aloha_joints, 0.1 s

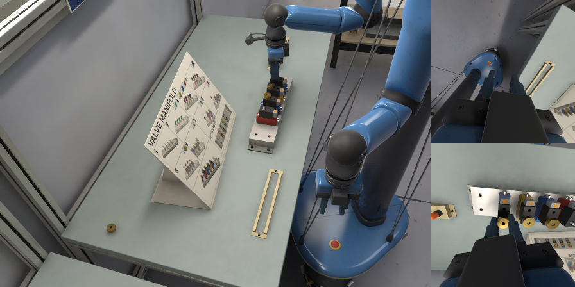R joints -5 -22 129 0 -107 -166, 289 -198 117, 0 0 -100, 17 99 0, 24. L joints 41 -11 125 0 -113 34, 284 393 140, 0 0 -100, 97 -26 0, 36. Torso joints 831. Base. Camera 564 875 953, -2 -68 -73, -99 12 -9
[0.715, -0.198, 2.175, -0.001, -1.979, 0.597, 0.38, -0.083, -0.393, 2.251, 0.002, -1.860, -2.889, 0.26, 0.831, 0.000, 0.000, 0.000]

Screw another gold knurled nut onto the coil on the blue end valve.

[0.714, -0.197, 2.174, -0.001, -1.979, 0.599, 0.38, -0.081, -0.393, 2.237, 0.003, -1.846, -2.628, 0.00, 0.831, 0.000, 0.000, 0.000]
